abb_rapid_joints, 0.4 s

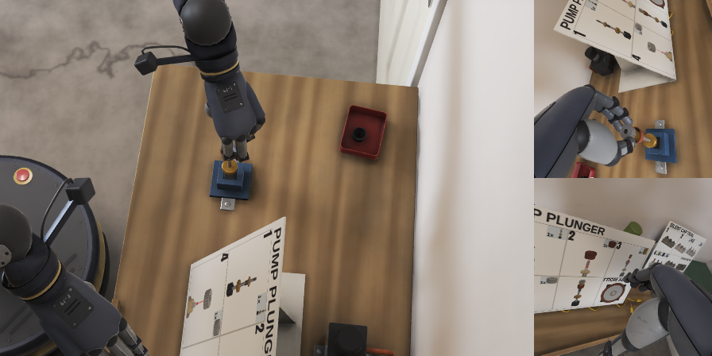R joints 97 14 -74 81 -120 93 -118, 622 -8 311, 0 0 -100, 100 0 0, 96, tips 15 -12 123, 21 106 124, 4 106 125, -13 107 122, -28 104 102. L joints 89 79 -90 111 86 -53 6, 511 342 153, -1 1 -100, -89 45 1, 13, tips 15 -33 124, 23 -62 125, 6 -61 124, -10 -43 56, -22 -42 51. Torso joints 718. Base. Camera 927 -73 1360, -25 31 -92, 77 64 1
T_ROB_R: MoveAbsJ [97.2,14.4,-73.6,81.0,-119.7,92.8,-118.3], vmax, fine, tool0;
T_ROB_R: g_MoveTo 96.0;
T_ROB_R: Set_thumb [14.9,-12.0,123.1];
T_ROB_R: Set_index [21.1,105.6,124.2];
T_ROB_R: Set_middle [3.9,106.3,125.3];
T_ROB_R: Set_ring [-12.5,106.7,121.6];
T_ROB_R: Set_little [-28.2,104.4,102.2];
T_ROB_L: MoveAbsJ [88.6,79.2,-90.1,110.5,85.8,-52.5,5.7], vmax, fine, tool0;
T_ROB_L: g_MoveTo 13.1;
T_ROB_L: Set_thumb [14.6,-33.4,123.6];
T_ROB_L: Set_index [23.5,-61.9,125.0];
T_ROB_L: Set_middle [6.1,-61.2,124.4];
T_ROB_L: Set_ring [-10.1,-43.1,55.9];
T_ROB_L: Set_little [-21.6,-41.6,51.2];
Set_torso [718.2];
Set_base [0.0,0.0,0.0];

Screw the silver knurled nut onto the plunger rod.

T_ROB_R: MoveAbsJ [97.0,14.4,-73.7,81.1,-119.8,92.7,-118.2], vmax, fine, tool0;
T_ROB_L: MoveAbsJ [86.1,72.3,-87.0,92.7,117.4,-65.3,-52.8], vmax, fine, tool0;
T_ROB_L: g_MoveTo 0.0;
T_ROB_L: Set_thumb [15.2,-45.2,119.7];
T_ROB_L: Set_index [22.9,-54.9,122.9];
T_ROB_L: Set_middle [6.5,-57.0,122.9];
T_ROB_L: Set_ring [-10.2,-43.5,55.3];
T_ROB_L: Set_little [-21.2,-41.6,51.3];
Set_torso [720.0];
